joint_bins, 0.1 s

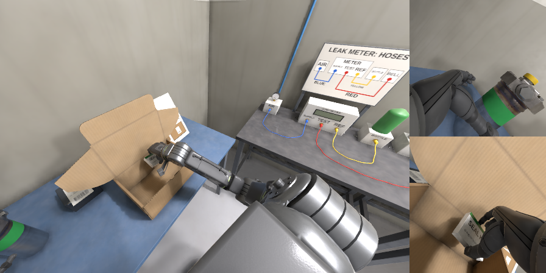R joints 17 24 -24 114 12 -59 20, 561 -127 153, 39 11 -92, 88 24 40, 33, tips 13 9 105, 13 70 106, 5 38 53, -9 35 47, -18 35 42. L joints 12 63 -53 96 120 57 40, 531 401 122, 94 -33 0, -33 -94 0, 81, tips 13 19 99, 17 -98 99, 3 -98 100, -10 -99 97, -24 -96 80. Torso joints 772. Base. Head -39 43. Camera 117 -52 647, 57 -47 -68, -63 -77 0

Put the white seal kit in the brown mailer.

133 125 124 116 132 122 125 55 128 128 128 128 128 128 128 128 128 128 128 128 128 128 128 128 128 128 128 128 128 128 255 128 128 128 128 128 128 128 128 128 128 128 128 128 128 128 128 128 128 128 128 128
